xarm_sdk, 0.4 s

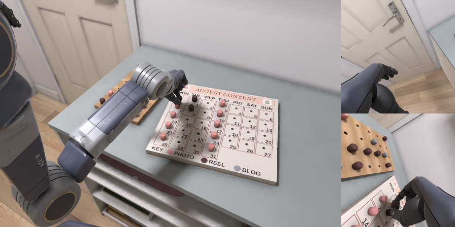R 489 -361 841, 23 -37 -90, 95 28 13, 6, tips 15 33 124, 15 62 125, 7 44 64, -10 42 57, -22 41 51. L 514 207 1006, 0 0 -100, -100 0 0, 96, tips 15 12 123, 21 -106 124, 4 -106 125, -13 -107 122, -28 -104 102. Base. Camera -80 -486 1353, 69 18 -70, 23 -97 -3
right.set_servo_cartesian([489.4, -360.8, 840.9, 171.9, 24.4, 102.9])
right.set_gripper_position(49)
right.move_thumb(15.3, 32.5, 124.0)
right.move_index(15.4, 61.8, 125.4)
right.move_middle(6.8, 44.3, 63.8)
right.move_ring(-9.8, 41.6, 57.0)
right.move_little(-21.7, 41.2, 51.5)
left.set_servo_cartesian([514.1, 207.3, 1006.0, 179.9, 0.0, -90.0])
left.set_gripper_position(850)
left.move_thumb(15.0, 12.0, 123.1)
left.move_index(21.1, -105.7, 124.2)
left.move_middle(4.0, -106.2, 125.3)
left.move_ring(-12.6, -106.9, 121.5)
left.move_little(-28.2, -104.4, 102.2)
base.move(0.0, 0.0, 0.0)

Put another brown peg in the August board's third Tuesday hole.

right.set_servo_cartesian([468.0, -381.3, 833.6, 174.7, 39.3, 109.1])
right.set_gripper_position(0)
right.move_thumb(16.1, 39.7, 122.1)
right.move_index(16.4, 54.4, 123.4)
right.move_middle(6.7, 44.3, 63.7)
right.move_ring(-9.9, 41.0, 57.5)
right.move_little(-21.4, 41.2, 51.4)
left.set_servo_cartesian([514.1, 207.2, 1006.0, 179.9, 0.0, -90.0])
